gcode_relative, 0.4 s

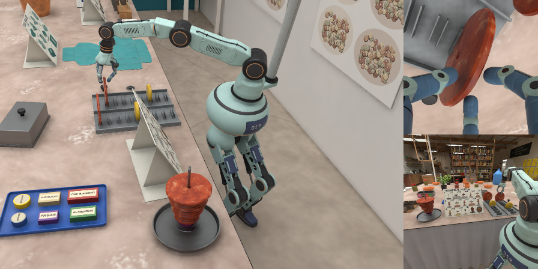R -507 -572 147, -5 -16 -99, -34 -93 17, 33, tips 0 -25 147, 21 13 146, -21 12 146. Base. Camera 1196 -1258 1060, -65 51 -56, 58 81 6

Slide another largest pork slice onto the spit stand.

G91 G1 X-0.1 Y0.0 Z-17.4 A0.0 B0.6 C0.0 S33.1
